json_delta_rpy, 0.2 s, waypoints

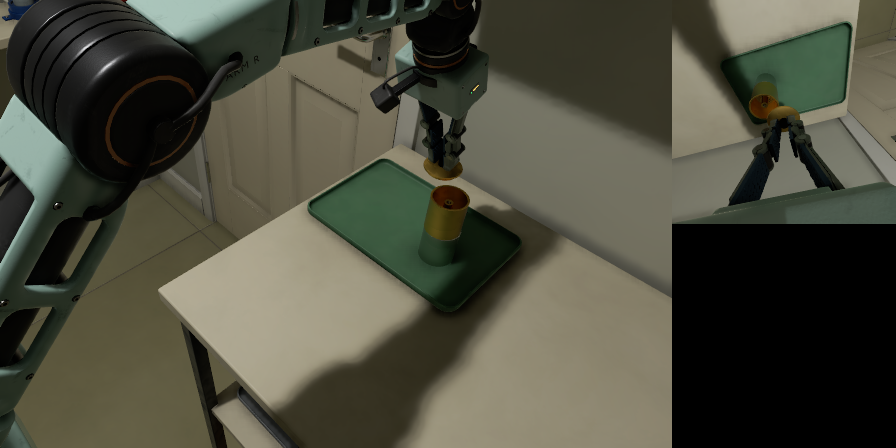R 705 -13 190, 35 1 -94, -1 100 1, 14. Base. Camera 141 -326 629, 54 49 -69, 71 -70 5

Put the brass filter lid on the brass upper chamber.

{"arm": {"position": {"x": -12.1, "y": -26.0, "z": -4.1}, "rotation": {"roll": -0.2, "pitch": 0.3, "yaw": -0.1}, "grip": 0.06}, "base": {"forward": -0.1, "left": 0.0, "turn_left": 0.0}}
